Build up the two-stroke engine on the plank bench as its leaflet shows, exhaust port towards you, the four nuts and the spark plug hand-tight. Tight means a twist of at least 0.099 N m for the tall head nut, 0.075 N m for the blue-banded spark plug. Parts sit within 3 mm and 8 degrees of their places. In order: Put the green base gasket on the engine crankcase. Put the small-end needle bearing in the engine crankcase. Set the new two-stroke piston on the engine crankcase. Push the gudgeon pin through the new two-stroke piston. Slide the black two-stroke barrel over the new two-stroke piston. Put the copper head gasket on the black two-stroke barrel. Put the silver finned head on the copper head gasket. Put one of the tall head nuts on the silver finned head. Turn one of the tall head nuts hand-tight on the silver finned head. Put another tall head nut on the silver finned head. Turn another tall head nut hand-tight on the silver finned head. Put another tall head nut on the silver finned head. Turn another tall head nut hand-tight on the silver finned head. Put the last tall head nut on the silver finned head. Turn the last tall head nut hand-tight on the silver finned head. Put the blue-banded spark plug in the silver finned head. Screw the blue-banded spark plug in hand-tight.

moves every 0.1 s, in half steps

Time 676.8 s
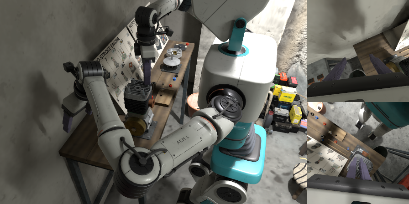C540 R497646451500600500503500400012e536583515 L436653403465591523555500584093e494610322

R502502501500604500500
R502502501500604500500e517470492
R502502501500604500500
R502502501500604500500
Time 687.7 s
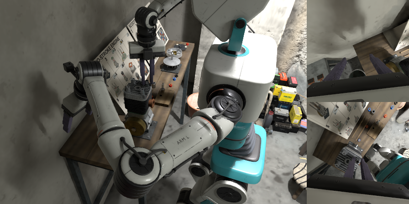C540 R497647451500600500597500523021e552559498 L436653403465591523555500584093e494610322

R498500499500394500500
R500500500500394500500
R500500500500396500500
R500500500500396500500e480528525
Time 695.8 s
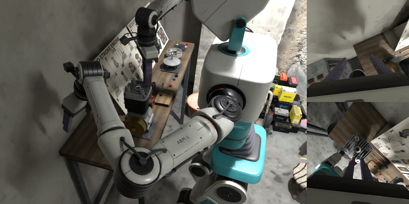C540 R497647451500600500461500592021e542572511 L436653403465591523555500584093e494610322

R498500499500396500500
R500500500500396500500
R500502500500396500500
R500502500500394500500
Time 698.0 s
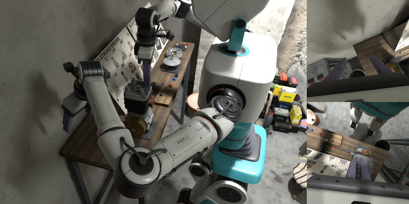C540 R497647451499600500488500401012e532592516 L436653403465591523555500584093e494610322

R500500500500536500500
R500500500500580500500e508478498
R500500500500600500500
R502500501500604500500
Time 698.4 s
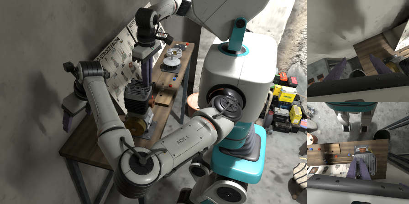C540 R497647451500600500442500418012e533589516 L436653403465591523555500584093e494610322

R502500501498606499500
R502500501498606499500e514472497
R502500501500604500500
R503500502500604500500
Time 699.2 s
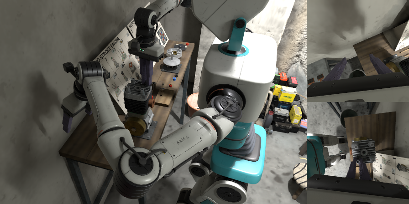C540 R496647451500600500421500561012e539577513 L436653403465591523555500584093e494610322

R506500501500606500500
R506500501500606500500
R506500501500604500500
R506500501501604498500e521466478
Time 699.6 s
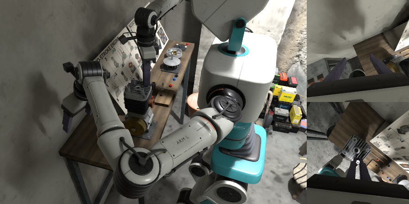C540 R496647451499600500489500599012e542571511 L436653403465591523555500584093e494610322

R507500500501606498500
R507500500501606498500
R507500500499604497500
R506500499498604499500
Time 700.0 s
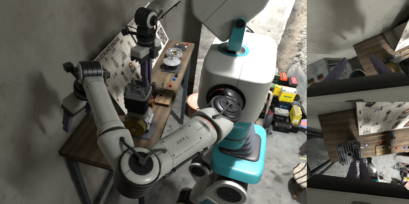C540 R496647451499600500564501576012e547564505 L436653403465591523555500584093e494610323

R506500499500604500500e524468465
R506500499501604498500
R506502499498606499500
R504502498498606499500
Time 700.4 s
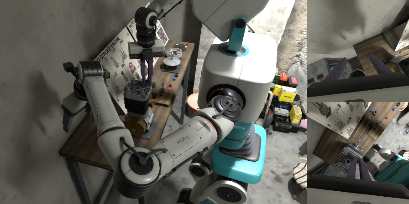C540 R496647451499600500600501506012e552558498 L436653403465591523555500584093e494610323

R504502498501604498500
R504502498501602498500
R504500498500570500500
R503500499500526500500
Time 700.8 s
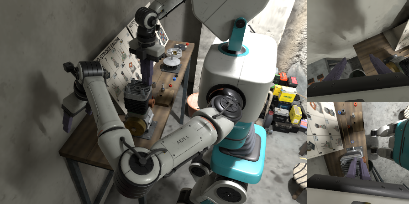C540 R497647451499600500581501441012e556554490 L436653403465591523555500584093e494610322

hold
hold
R501500498500500500510
R501500498500500500509
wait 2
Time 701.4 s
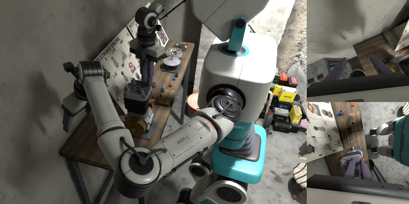C540 R497647451499600500579500439021e557554489 L436653403465591523555500584093e494610322

hold
hold
R500500500500482500500
R500500500501442498500
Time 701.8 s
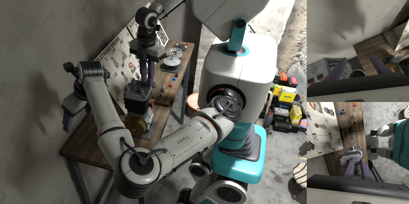C540 R497647451499600500586501449021e556554490 L436653403465591523555500584093e494610322

R500500500501408498500
R500500500500396500500e480520539
R499500502500396500500
R500500500500396500500
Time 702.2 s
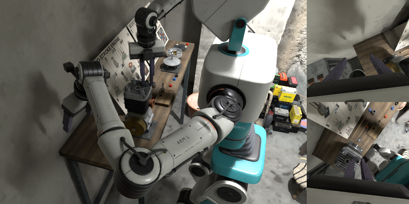C540 R497647451500600500597500524021e551559498 L436653403465591523555500584093e494610322

R500500500500394500500
R500500500500394500500
R500502500500396500500e480526528
R500502500500396500500
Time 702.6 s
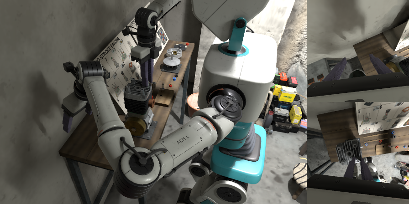C540 R497647451500600500549500587021e546565506 L436653403465591523555500584093e494610322

R500500500500394500500
R500500500500394500500
R500500500500396500500
R500500500500396500500e484526514
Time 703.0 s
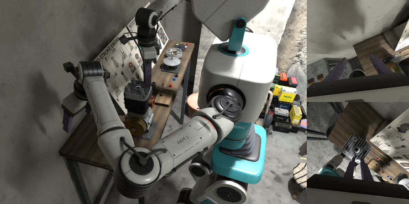C540 R497647451500600500471500596021e542572511 L436653403465591523555500584093e494610322

R500500500500396500500
R500500500500396500500
R500500500500394500500
R500500500500394500500
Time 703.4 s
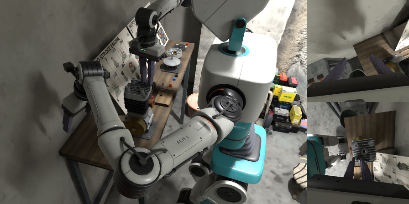C540 R497647451500600500411500546021e538579514 L436653403465591523555500584093e494610322

R501500498501396498500e487524506
R500500500501396498500
R500500500500394500500
R500502500500394500500
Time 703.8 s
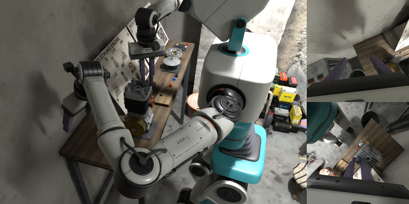C540 R497647451500600500405500467021e535585516 L436653403465591523555500584093e494610322

R500502500500396500500
R500500500502396501500e492518502
R500500500502394501500
R501500498500394500500
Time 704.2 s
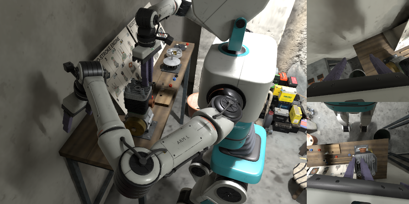C540 R497647451499600500458500409021e533590516 L436653403465591523555500584093e494610322

R498500499500412500500
R500500500500452500500
hold
hold
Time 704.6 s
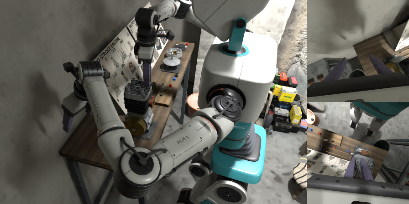C540 R497647451500600500488499401021e532593517 L436653403465591523555500584093e494610322

R500500500501502498479
hold
hold
hold
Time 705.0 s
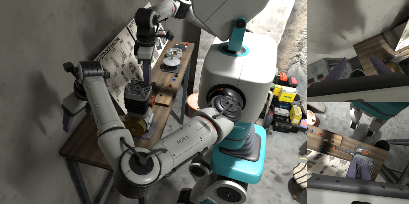C540 R497647451500600500487500401012e532593516 L436653403465591523555500584093e494610322

R500500500
hold
R500500500500516500500
R500500500500556500500
R500500500500592500500e512474500
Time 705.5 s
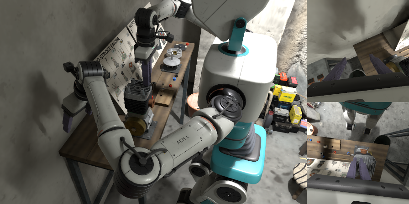C540 R497647451500600500460500409012e532592516 L436653403465591523555500584093e494610322

R500500500500604500500
R501500503500604500500
R501500503500604500500
R501500503500606500500
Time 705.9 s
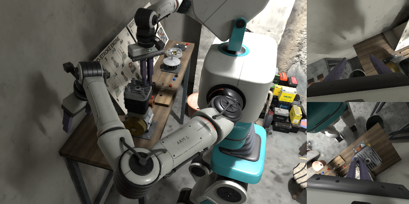C540 R497647451500600500406500465012e534586516 L436653403465591523555500584093e494610322

R501500503500606500500e515470495
R502500504500604500500
R503500502500604500500
R503500502500604500500
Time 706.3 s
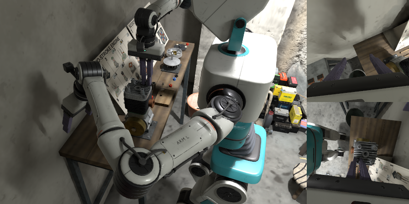C540 R496647451500600499410500543012e537580514 L436653403465591523555500584093e494610322

R505500503501604498500
R505502503501606498500e517468487
R506502501501606498500
R506502501501604498500
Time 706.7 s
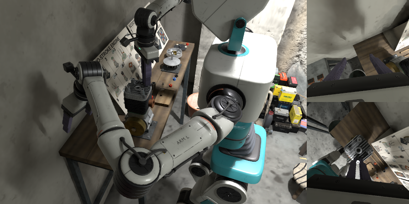C540 R496647451499600500469500595012e541574512 L436653403465591523555500584093e494610322

R506502501501604498500
R507502500501604498500e522466480
R507502500500604500500
R507502500498604499500
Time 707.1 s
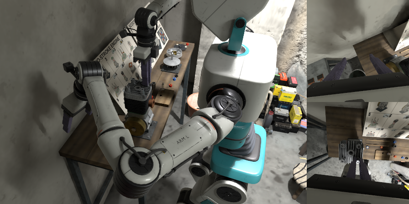C540 R496647451499600500547501588012e545567508 L436653403465591523555500584093e494610322

R507502500499604497500
R506502499499604497500
R507502497499604497500e525470464
R507502497498604499500
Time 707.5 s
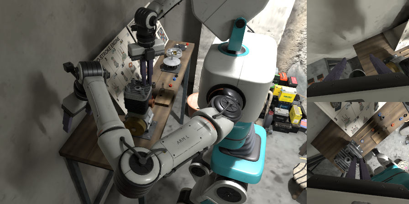C540 R496647452499600500596501528012e550561501 L436653403465591523555500584093e494610322

R505502496500606500500
R504502498500606500500
R504502498500604500500
R504502498500588500500
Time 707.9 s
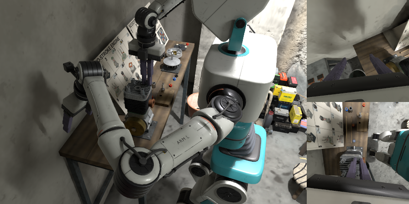C540 R497647451499600500588501452012e555555493 L436653403465591523555500584093e494610323

R502502497500548500500
hold
hold
hold
R501502498498500499510
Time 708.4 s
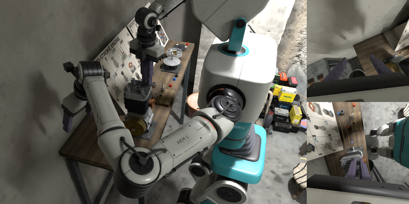C540 R497647451499600500581501441012e556554490 L436653403465591523555500584093e494610323

R501502498498500499509
hold
hold
hold
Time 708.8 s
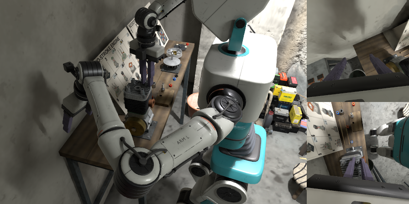C540 R497648451500600500581500441021e556555490 L436653403465591523555500584093e494610322

hold
R500500500500484500500
R500498500500450500500
R500498500500422500500
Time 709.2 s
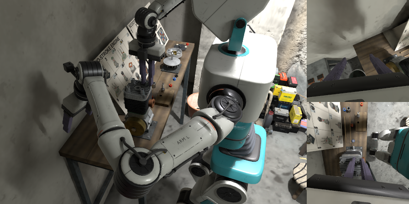C540 R497647451500600500593500463021e555555493 L436653403465591523555500584093e494610322

R500500500500410500500
R500502500500408500500
R500500500500410500500
R500500500502424501500
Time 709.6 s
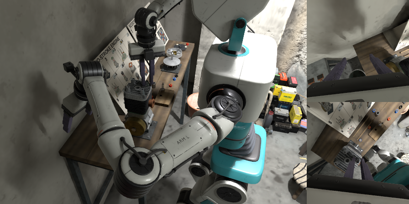C540 R497647451500600500595500530021e550560501 L436653403465591523555500584093e494610322

R500500500500460500500
R501500498500488500500
hold
R500500500500500500479
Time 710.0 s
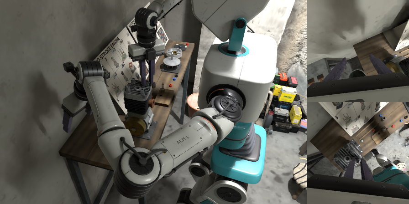C540 R497647451500600500591500541021e549562502 L436653403465591523555500584093e494610322

hold
R500500500500502500500
R500500500
hold
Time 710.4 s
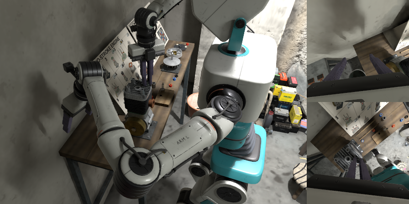C540 R496647451500600500591500541012e549562502 L436653403465591523555500584093e494610322

hold
R503500502500506500500
R503500502500522500500
R503500502500536500500
R503500502501542498500
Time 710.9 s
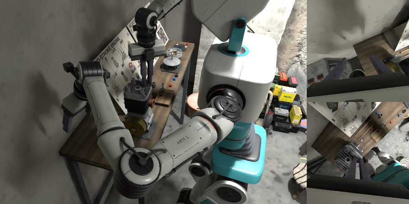C540 R496647451499600499596501528012e550560501 L436653403465591523555500584093e494610322

R503500502501538498500
R503500502501522498500
hold
hold
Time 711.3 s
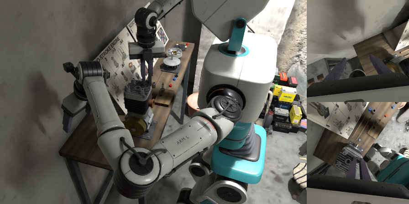C540 R496647451499600500599501513012e551559499 L436653403465591523555500584093e494610322

R503502502500526500500
R503502502500542500500
R503502502501532498500
hold
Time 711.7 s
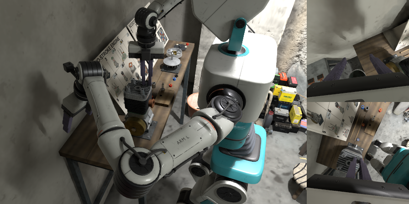C540 R496647451499600500600501494013e552558498 L436653403465591523555500584093e494610322

hold
R503500502500504500510
hold
hold
hold
